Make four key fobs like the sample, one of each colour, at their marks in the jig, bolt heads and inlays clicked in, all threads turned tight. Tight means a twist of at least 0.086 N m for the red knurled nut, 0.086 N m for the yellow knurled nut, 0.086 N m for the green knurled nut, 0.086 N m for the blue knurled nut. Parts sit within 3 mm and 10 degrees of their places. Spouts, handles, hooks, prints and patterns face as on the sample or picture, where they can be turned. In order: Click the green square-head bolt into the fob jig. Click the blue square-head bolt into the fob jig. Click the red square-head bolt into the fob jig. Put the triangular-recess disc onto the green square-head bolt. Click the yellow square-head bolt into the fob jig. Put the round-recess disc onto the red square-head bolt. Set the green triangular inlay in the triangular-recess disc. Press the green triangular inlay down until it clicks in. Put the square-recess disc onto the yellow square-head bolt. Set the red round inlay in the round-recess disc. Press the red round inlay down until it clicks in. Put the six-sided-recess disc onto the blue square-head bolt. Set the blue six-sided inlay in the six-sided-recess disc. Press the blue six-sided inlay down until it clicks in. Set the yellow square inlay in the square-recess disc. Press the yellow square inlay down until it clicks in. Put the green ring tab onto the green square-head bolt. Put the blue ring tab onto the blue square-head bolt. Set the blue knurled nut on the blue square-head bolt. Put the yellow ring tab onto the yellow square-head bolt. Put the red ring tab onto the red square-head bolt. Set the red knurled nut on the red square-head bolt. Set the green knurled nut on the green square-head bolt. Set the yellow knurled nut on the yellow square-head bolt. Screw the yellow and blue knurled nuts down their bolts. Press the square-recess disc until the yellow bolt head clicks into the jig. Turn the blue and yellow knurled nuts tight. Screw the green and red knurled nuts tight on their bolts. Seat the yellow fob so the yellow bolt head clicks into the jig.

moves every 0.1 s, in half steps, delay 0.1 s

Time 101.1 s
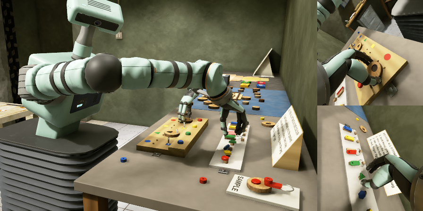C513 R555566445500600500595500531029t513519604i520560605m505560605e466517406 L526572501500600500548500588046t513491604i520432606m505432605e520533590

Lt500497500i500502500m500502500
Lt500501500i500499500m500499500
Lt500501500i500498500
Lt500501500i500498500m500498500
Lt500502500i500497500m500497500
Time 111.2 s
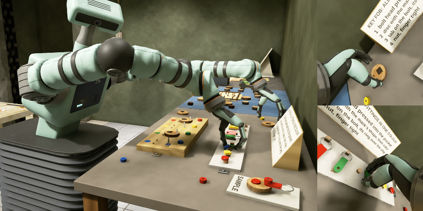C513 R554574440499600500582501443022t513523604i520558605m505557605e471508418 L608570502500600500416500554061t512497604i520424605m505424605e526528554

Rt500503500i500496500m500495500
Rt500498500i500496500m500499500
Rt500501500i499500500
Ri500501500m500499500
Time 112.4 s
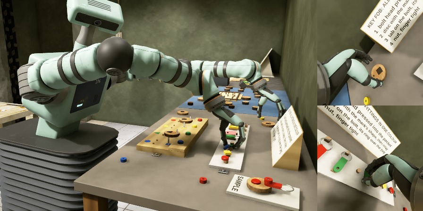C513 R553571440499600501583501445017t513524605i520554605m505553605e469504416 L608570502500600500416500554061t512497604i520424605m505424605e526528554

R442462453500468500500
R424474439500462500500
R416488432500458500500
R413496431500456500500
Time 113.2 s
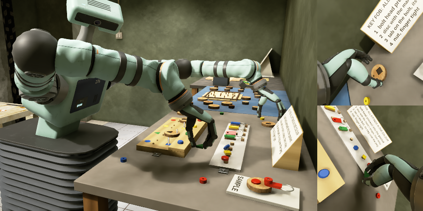C513 R524565416500600500600500495017t513524605i520554605m505553605e434505386 L608569502500600500416500554061t512497604i520424605m505424605e526528554

R416508432500458500500
R429522441500462500500
R445534455499466503500
R465536475499474503500
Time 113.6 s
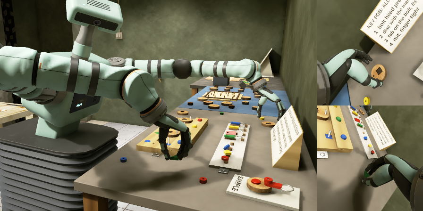C513 R507567401501600500597499526017t513524605i520554605m505553605e414509379 L607569502500600500416500554061t512497604i520424605m505424605e526528554

R484532490500482500500
R495522498
R499510503
R499502503
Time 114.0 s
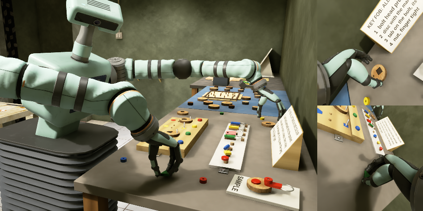C513 R502575398500600500592500539017t513524605i520554605m505553605e411512378 L608570502500600500416500554061t512497604i520424605m505424605e526528554

R499500503
hold
hold
hold
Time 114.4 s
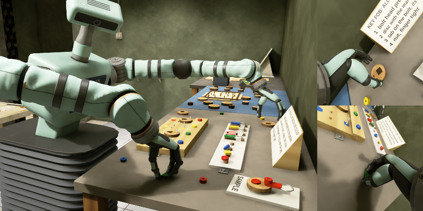C513 R502576398500600500592500539017t513524605i520554605m505553605e411512378 L608569502500600500416500554061t512497604i520424605m505424605e526528554

hold
hold
R500496504
hold
hold
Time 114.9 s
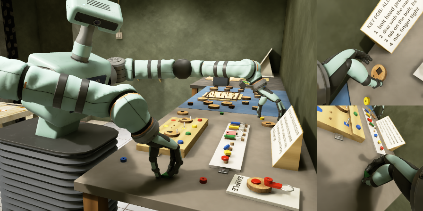C513 R503576398500600500592500539017t513524605i520554605m505553605e411512378 L608569502500600500416500554061t512497604i520424605m505424605e526528554

hold
Rt500501500m500499500
Rt500499500m500499500
Ri500501500m500501500
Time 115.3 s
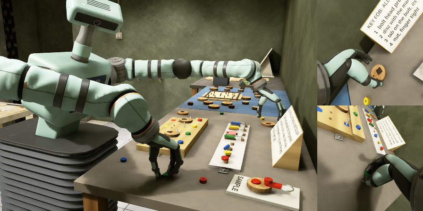C513 R503576398500600500592500539018t513523605i520554605m505553605e411512378 L608569502500600500416500554061t512497604i520424605m505424605e526528554

Rt500498500i500502500m500502500
Rt500498500i500503500m500503500
Rt500497500i500504500m500505500
Rt500496500i500505500m500506500
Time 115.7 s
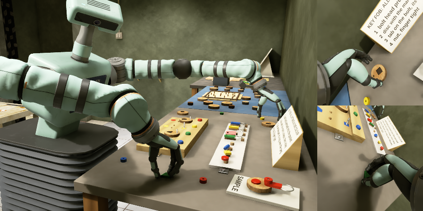C513 R503576398500600500592500539022t513521605i520556605m505555605e411512378 L608569502500600500416500554061t512497604i520424605m505424605e526528554

hold
hold
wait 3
R497490504
R497478504
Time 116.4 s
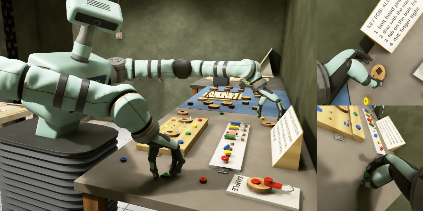C513 R503576398500600500592500539030t512518605i520561605m505560605e411512378 L608569502500600500416500554061t512497604i520424605m505424605e526528554

R498464501
R498454501
R498456501
R499464503
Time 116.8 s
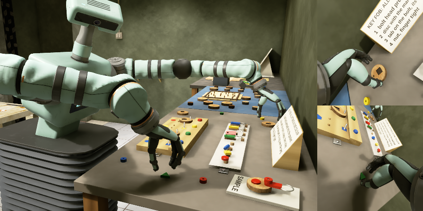C513 R502568398500600500592500539030t512518605i520561605m505560605e410510378 L608569502500600500416500554061t512497604i520424605m505424605e526528554

R499478503
hold
hold
R496496502
